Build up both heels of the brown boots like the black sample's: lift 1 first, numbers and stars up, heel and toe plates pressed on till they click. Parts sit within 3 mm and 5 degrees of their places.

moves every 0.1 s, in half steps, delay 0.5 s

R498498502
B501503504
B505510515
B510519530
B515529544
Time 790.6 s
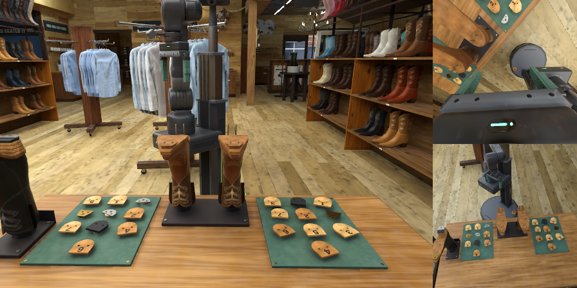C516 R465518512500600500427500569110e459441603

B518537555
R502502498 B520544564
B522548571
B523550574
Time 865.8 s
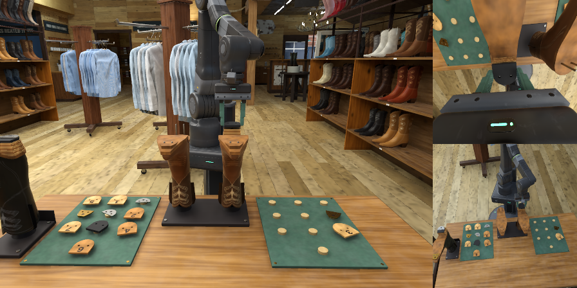C516 R514551478500600500400500501051e496441553

hold
hold
hold
hold
hold
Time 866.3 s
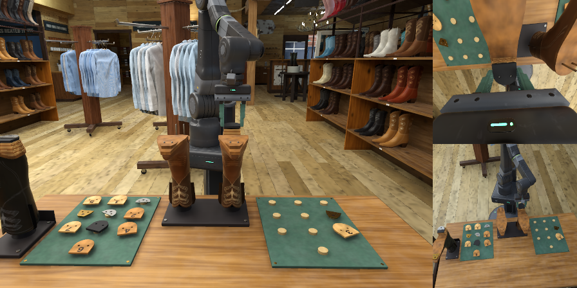C516 R514552478500600500400500501051e496441552

R498496500500500500481
R494476502
R486456505500498500500
R465454511500486500500
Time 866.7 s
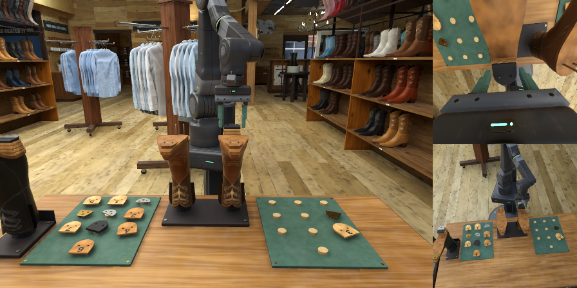C516 R514552478500600500400500501062e496441552

R443464516498472498500
R423478522498466498500
R412486526498464500500
R408492527500464502500
R406496527500462502500
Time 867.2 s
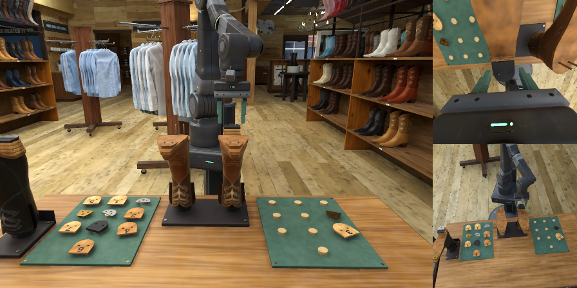C516 R513547478500600500400500501054e495441555

R406502527498462500500
R406508525498464500500
R410516525498464502500
R415526522498462502500
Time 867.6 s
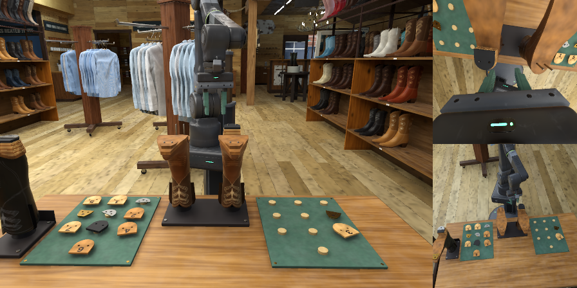C516 R498542482501600499403501478043e490440564

R423538520498462502500
R429552515498462502500
R438566508498462502500
R448578504498464502500
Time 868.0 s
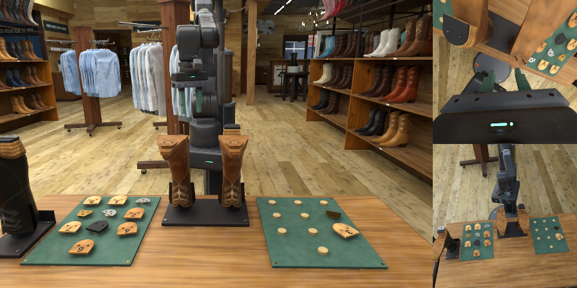C516 R478542488502600498412501452043e488440569

R456590499498464502500
R460596495496462502500
R461600493496462502500
R463600493498464502500
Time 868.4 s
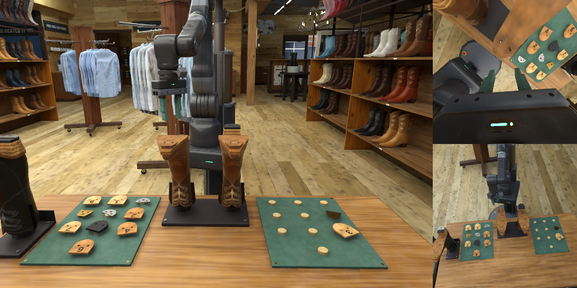C516 R461550492502600497429499430043e487440565

R463602493498464502500
R463602491496462502500
R465602490496462502500
R465600490496464502500
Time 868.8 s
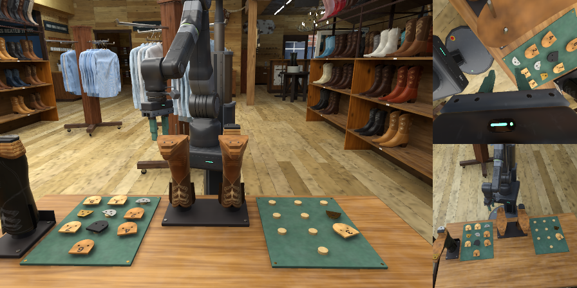C516 R451568492503600496451498413043e482442548

R467596490496466502500
R469586492496470502500
R478568496498480502500
R484548497
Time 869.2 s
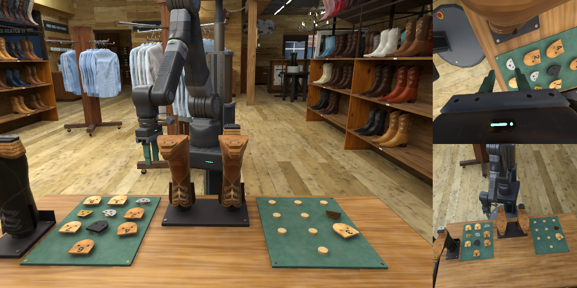C516 R443590490503600495477496403043e471450526

R492524501
R498506500
hold
hold
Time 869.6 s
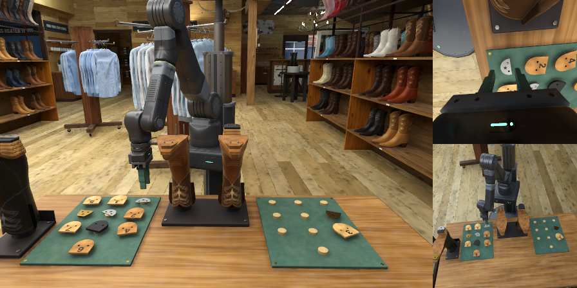C516 R436611488504600494502494400043e459464507

hold
hold
R502498502
hold
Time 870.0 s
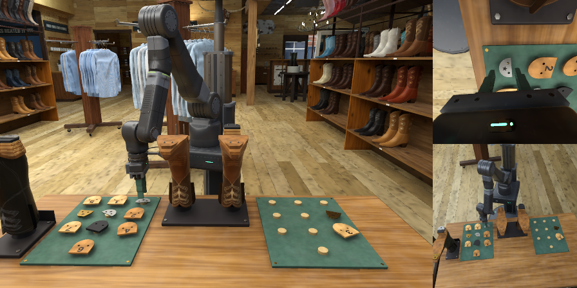C516 R434617487504600494505493400043e455470502

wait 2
R502504500506498504500
R504512498513496507500
R504518498510496505500
R502518500
R500516502
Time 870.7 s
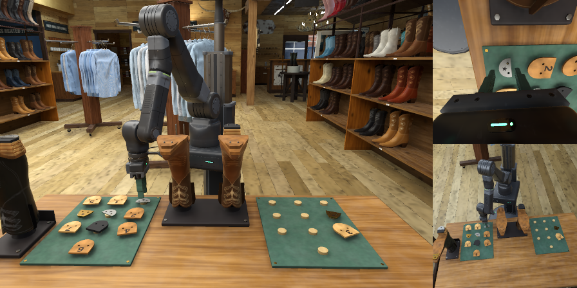C516 R434617487503600494505493400043e455469502

R500512502
R500508502
hold
hold
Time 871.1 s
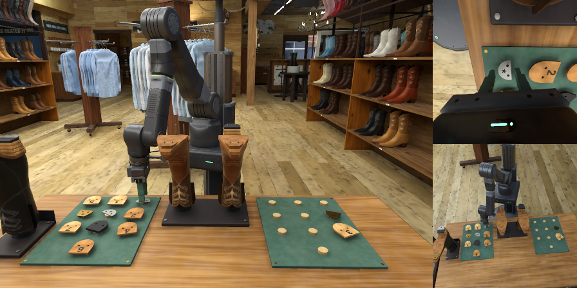C516 R434620486500600500508500400043e457472499

R502498502500500500476
hold
hold
hold
